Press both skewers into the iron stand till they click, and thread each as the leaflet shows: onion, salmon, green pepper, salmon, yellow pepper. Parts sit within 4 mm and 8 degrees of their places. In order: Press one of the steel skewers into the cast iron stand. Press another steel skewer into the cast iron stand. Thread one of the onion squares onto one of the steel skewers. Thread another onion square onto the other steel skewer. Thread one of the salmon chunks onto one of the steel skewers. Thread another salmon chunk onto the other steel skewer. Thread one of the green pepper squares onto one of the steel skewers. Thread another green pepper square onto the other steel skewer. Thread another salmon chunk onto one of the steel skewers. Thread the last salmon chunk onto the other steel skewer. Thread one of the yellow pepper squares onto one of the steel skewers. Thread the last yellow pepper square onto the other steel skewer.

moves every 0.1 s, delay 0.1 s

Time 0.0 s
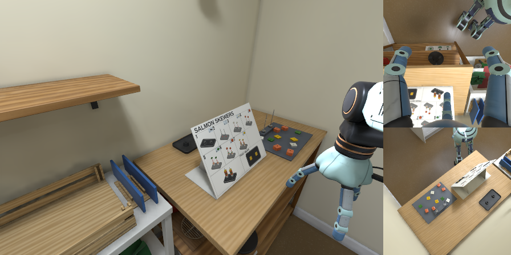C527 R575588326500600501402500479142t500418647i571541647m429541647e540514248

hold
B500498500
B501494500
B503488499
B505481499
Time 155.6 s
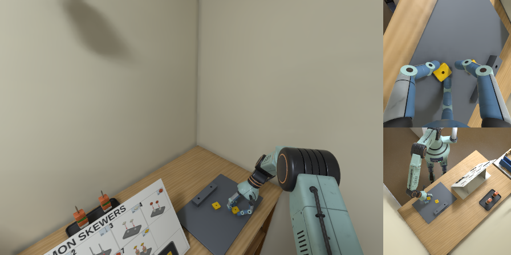C527 R543675388453587485432475569035t500475646i521512646m477514646e559568331

R500493500t500503499i499500500m502496499
R500482500
R493474503500501499500
R480473508500503499500
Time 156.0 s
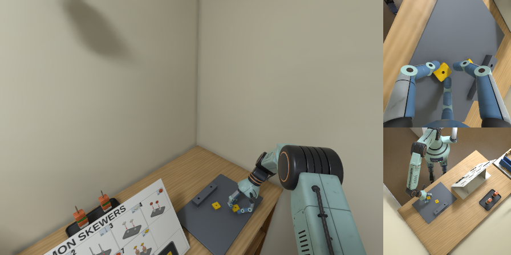C527 R543670388453587485432475569033t500475646i519511645m477514646e559566329

R466479514500506499500
R455486519500508498500
R451491521499508498500
R450492521500508499500
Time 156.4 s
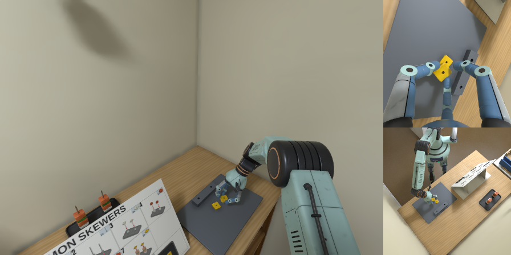C527 R527662395454588489438477575033t500475646i519511645m477514646e551561328

R449492521501509499500
R451491520500509499500
R450491521500509499500
R450492522501509499500
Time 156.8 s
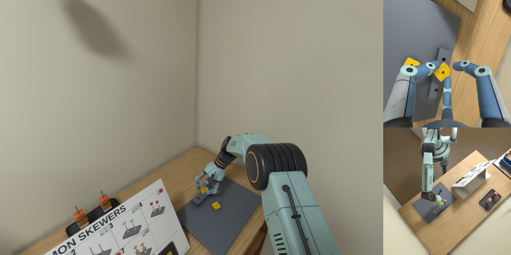C527 R505658405455589494448479583033t500475646i519511645m477514646e540564330

R450492521501509499500i499499500m504496498
R449491519501509499500t500504499m504495498
R448491515501510500500i498498499m505495498
R447490509501510500500t500505499i497498499m506494498
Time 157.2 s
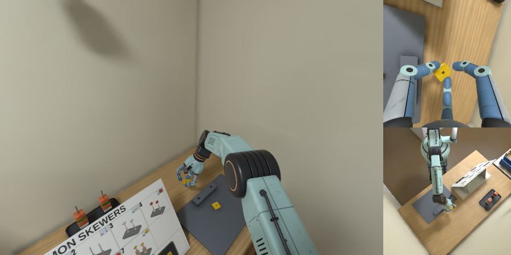C527 R483654413457590501459479589032t500475646i518511645m478514646e528570331

R448487501501510500500
R448486493501510500500i499500500m504495498
R450485486501509500500t500504499i501501501m503495499
R452485479501509500500t500503499i503502501m501496499
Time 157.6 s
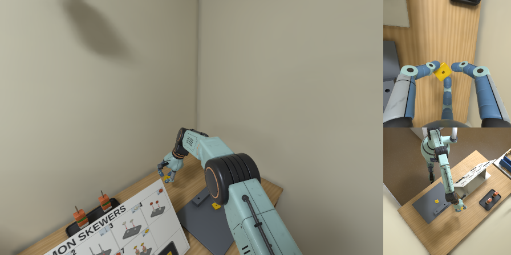C527 R460649413458590508473479594030t500475647i516509644m478514646e516572329

R454485475501509501500
R454484474501509501500
R454484474501509500500m503496499
R454485474501509500500
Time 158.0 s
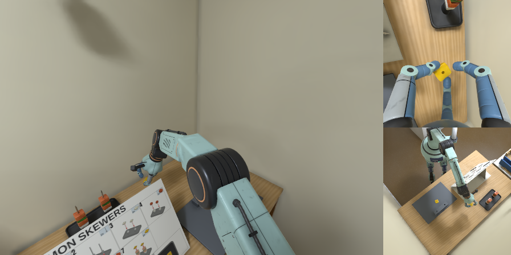C527 R439642402459590515487477597033t500475647i519511645m477514646e507563320

R454485473500508501500
R454485473500508501500
R453488473501509501500
R453493473501509502500
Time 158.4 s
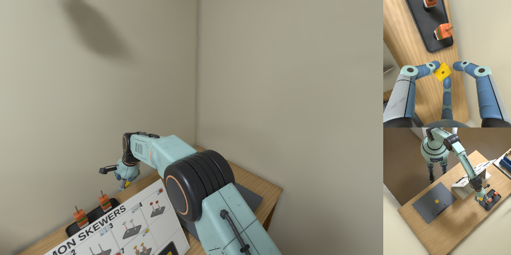C527 R419635390460589521500477597033t500475647i519511645m477514647e497559312

R452497473501509502500
R452501472501509501500
R452503473501508502500
R453504473501508502500
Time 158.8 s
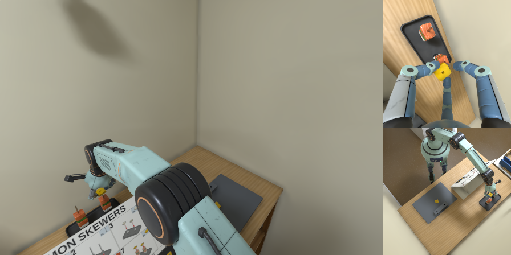C527 R398634379462588528513476596033t500475647i519511645m477514647e486561305

R457504476501508502500
R466503481501506502500
R479502488501504501500
R492500495
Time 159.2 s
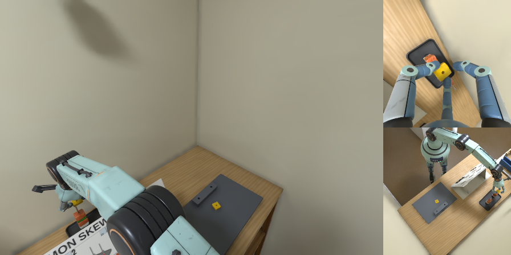C527 R381636369463587532524475594033t500475647i519511645m477514647e476570299

hold
hold
R500500500
R499501500
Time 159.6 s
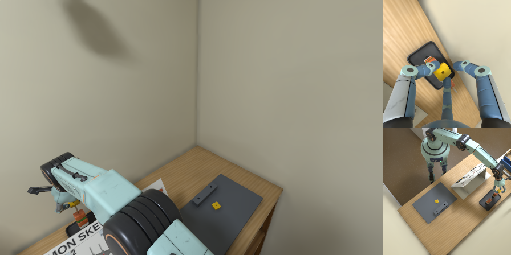C527 R380636368463587533525475594033t500475647i519511645m477514647e474572298

R500504499500499500500
R500508498
R500511498500499501500
R500514499
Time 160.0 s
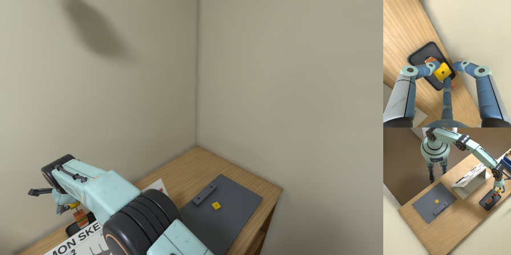C527 R380638368463587533524475594033t500475647i519511645m477514647e474572298

R501518500500499500500
R501522500
R500517500500499500500
R500511500
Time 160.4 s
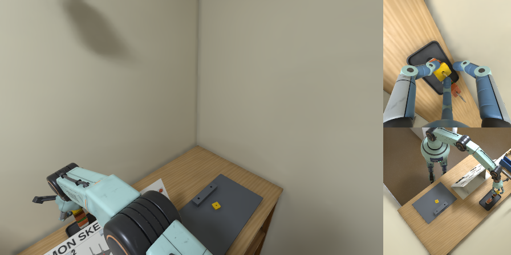C527 R380646368462587532523475594033t500475647i519511645m477514647e474573299

R500506500
hold
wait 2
Rt500502499m502498499
Rt500499500m501500500
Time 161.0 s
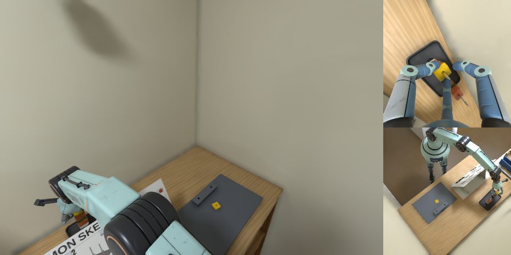C527 R380648368462587532522475594033t500475647i519511645m477514647e473575299

Rt500498500i502501500m498501500
Rt500496500i504502500m496502500
Rt500493500i507504501m493503500
Ri507504501m495502500
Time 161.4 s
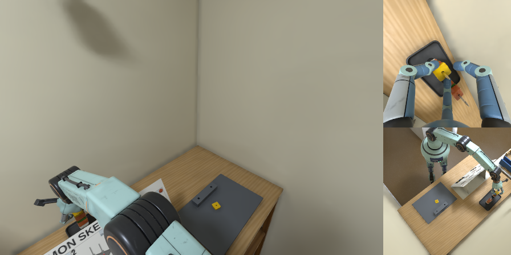C527 R380648368462587532522475594037t500473647i520512645m475515647e473575299

Rm498501500
Rt500499500i504502501
R500493500
R500481500
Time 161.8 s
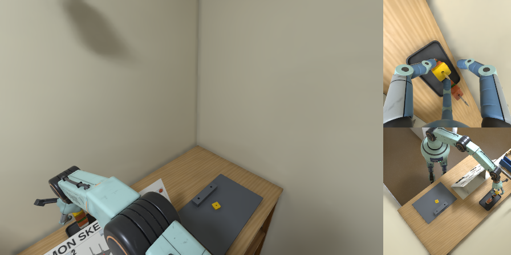C527 R380648368462587532522475594049t500467647i527516646m471517647e473575299

R505470503499497499500
R513463508499492498500
R524466516499489498500
R536480522499489498500
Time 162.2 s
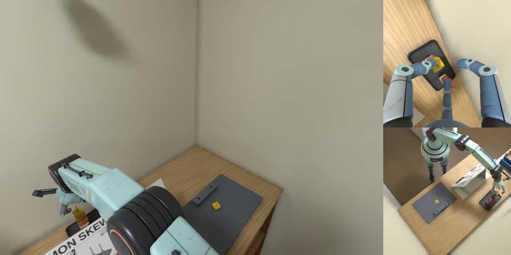C527 R383637369461587529517475595050t500467647i528516647m471517647e476570300

R544491526499490498500
R546494527499490497500
R546494527498490498500
R545494527498490498500
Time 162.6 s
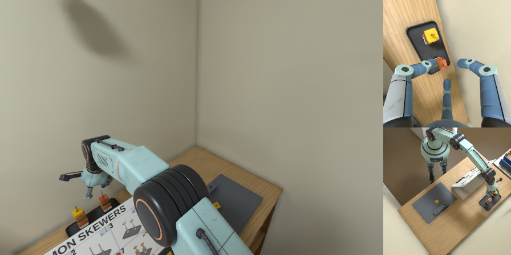C527 R400630380460589522500476597050t500467647i528516647m471517647e487562306

R545495527499490498500
R545495527499490499500
R546494528499490499500
R545494527499490499500
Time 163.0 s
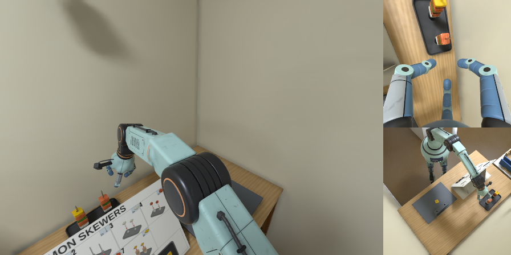C527 R420628391459590515485478596050t500467647i528516647m471517647e497560313

R547497525499489499500
R548501522499489500500
R548506517499489500500
R550511512500489500500
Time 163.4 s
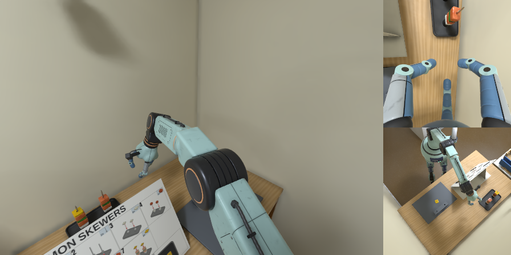C527 R441627402458590507469479593050t500467647i528516647m471517647e507563321

R549516505500489500500
R548520499499489500500
R547523495499489500500
R547526493499490500500
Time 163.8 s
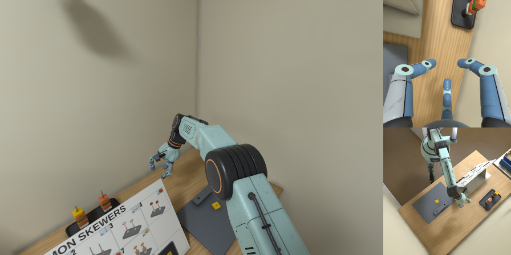C527 R462633405457590499454479586050t500467647i528516647m471517647e517562324

R546526493499490501500
R545525493499490501500
R545526492500490501500
R545526492500490501500
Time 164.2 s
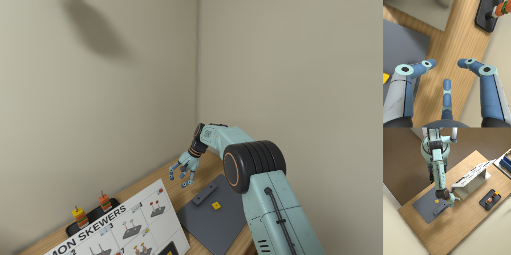C527 R482644401456590492441479578050t500467647i528516647m471517647e527561326

R546526492499490501500
R545526493499490502500
R546527492499490502500
R545526492499490502500
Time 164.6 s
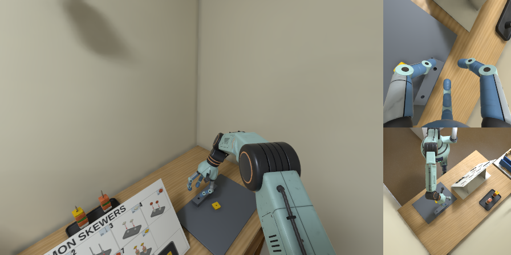C527 R502656398455588485431477569050t500467647i528516647m471517647e537564329

R540523493500491502500
R530517495500493501500
R519511497500495500500
R508505499500498500500
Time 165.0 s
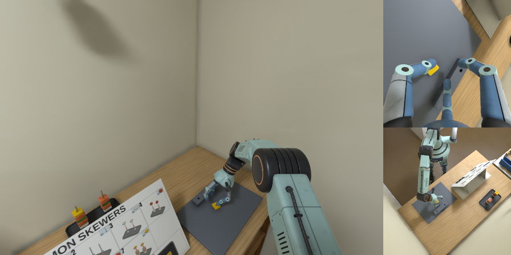C527 R519666395455587478423475559050t500467647i528516647m471517647e545569332

hold
hold
hold
R500506499500499500500
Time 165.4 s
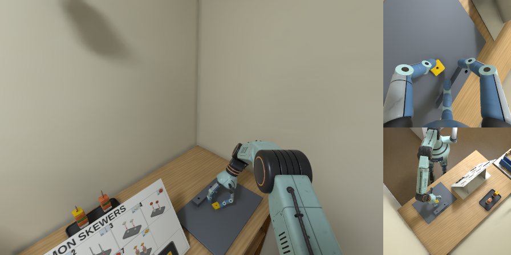C527 R522667395456587478422475558050t500467647i528516647m471517647e546570333

R500512499500498500500
R500515499500498500500
R500515500
R500512500
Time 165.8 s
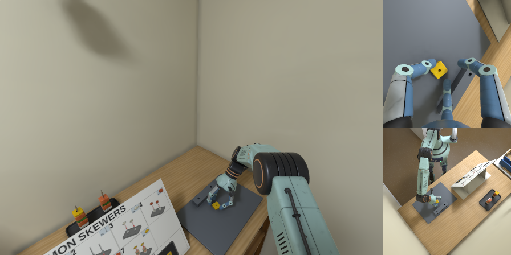C527 R522672394456587477421475556050t500467647i528516647m471517647e546573334

R500508500
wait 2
Rm500499500
hold
Rt500505500i495497500m505496500
Rt500502500i498499500m502498500
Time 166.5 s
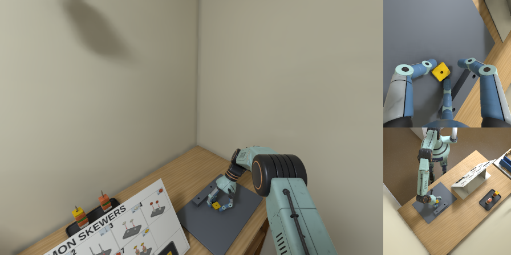C527 R522674394456587477421475556049t500468646i528516647m472517647e546575335

Rt500505499i493496498m506496498
Rt500506498i492496497m507495497
R500499500
R500489500t500504499m505497499
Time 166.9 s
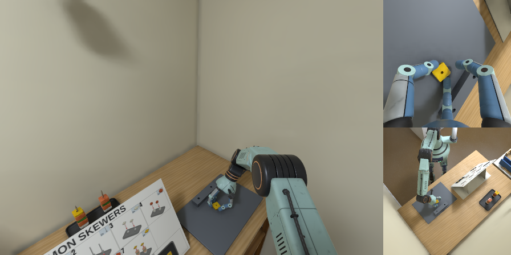C527 R522675394456587477421475556036t500473646i522513645m477513645e546575335

R498478501i498499500
R489472504500503499500t500504499m504496499
R478472508500506498500i499499500
R466477513501509498500t500503500i501500501m501496500
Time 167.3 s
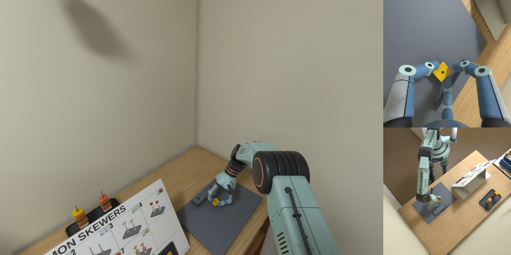C527 R519667395456587478422475557032t500474646i518511644m479514646e545571333

R457483516501512498500t500502500i502501501
R453485517501513498500
R453485518501513498500
R453485518501513498500m503497498
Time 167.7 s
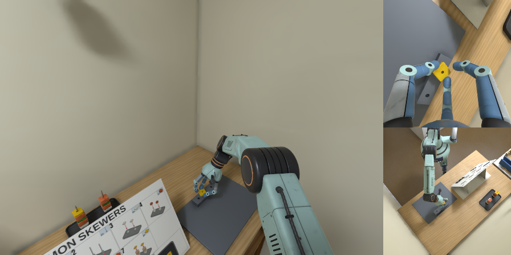C527 R502658402456589486431477569033t500474646i519511645m478513647e536568331

R454486517502513498500
R452485518502514499500
R452485517502514500500i499500500
R452486514501514500500i500500501m502497499
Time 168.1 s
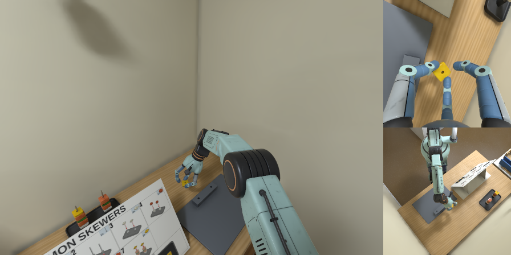C527 R482652410457590496446478581033t500474646i519511645m478513646e526570331

R451485510501514500500t500503499i499500500
R450486504502514500500t500502499i501500500
R449486498502514501500t500503499i499499499
R451486491501514501500t500505499i498498499m504495499
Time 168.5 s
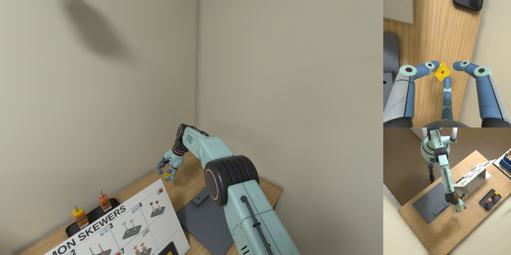C527 R460645414458591506464477590033t500474646i519511645m478513646e515574329

R453487485500514501500t500503499i499500500m502496499
R454489481500513501500m503496499
R454489478500513501500
R454489477501513501500
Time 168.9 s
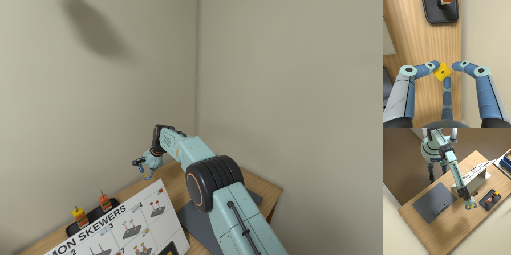C527 R439640408459590515484476596032t500474646i518511645m478513646e505570323

R453489477501513501500
R453491477500513502500
R453493477500513502500
R453497477501513503500
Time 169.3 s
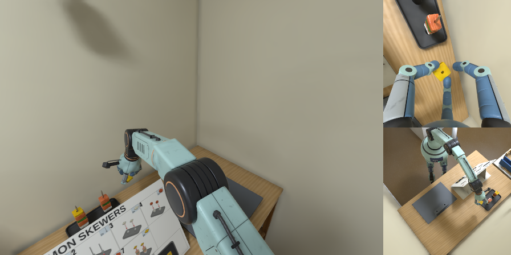C527 R419635399461589523503476597032t500474646i518511645m478513646e495567315

R455502477501512503500
R463504482501510503500
R474504487501507502500
R486502493
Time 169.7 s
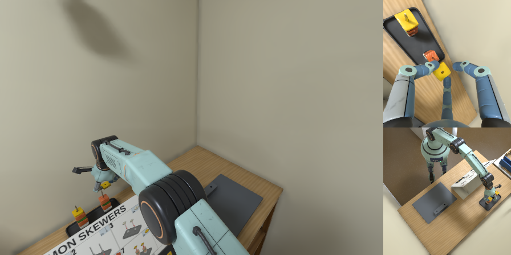C527 R400635389463587531522476595032t500474646i518511645m478513646e485570309

R496501498
hold
hold
R500505500
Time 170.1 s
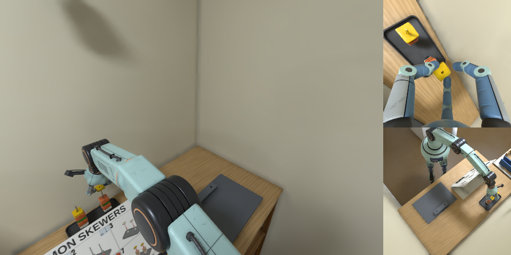C527 R396636388463587533524475594032t500474646i518511645m478513646e482572308

R501509499500501500500
R501512499
R501513499
R500518500
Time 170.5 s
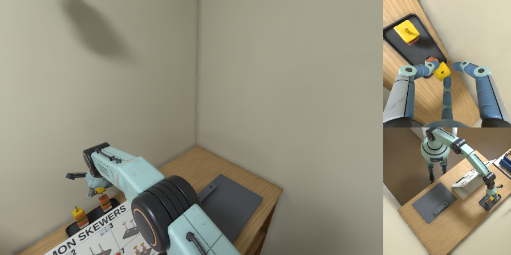C527 R397640387463587533525475594032t500474646i518511645m478513646e482572308

R500521500
R500518500
R500511500
R500505500
